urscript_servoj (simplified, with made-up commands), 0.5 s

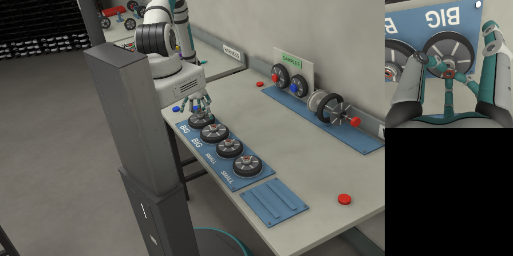R joints -41 63 110 -1 7 28, 379 283 76, 0 0 -100, 97 25 0, 22, tips 0 -19 132, 94 -30 143, 11 15 132, -11 15 133, -93 -31 143. Torso joints 932. Base. Camera -506 -1010 957, 46 72 -53, 77 -61 -17
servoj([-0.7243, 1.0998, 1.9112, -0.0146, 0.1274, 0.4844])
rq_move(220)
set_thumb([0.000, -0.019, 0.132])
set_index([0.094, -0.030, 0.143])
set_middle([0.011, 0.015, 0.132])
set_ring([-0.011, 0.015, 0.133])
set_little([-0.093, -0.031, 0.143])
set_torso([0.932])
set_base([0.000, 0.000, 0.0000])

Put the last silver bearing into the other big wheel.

servoj([-0.7210, 1.1015, 1.9144, -0.0153, 0.1226, 0.4818])
rq_move(244)
set_thumb([0.000, -0.015, 0.129])
set_index([0.094, -0.031, 0.143])
set_middle([0.010, 0.014, 0.131])
set_ring([-0.009, 0.013, 0.131])
set_little([-0.093, -0.030, 0.142])
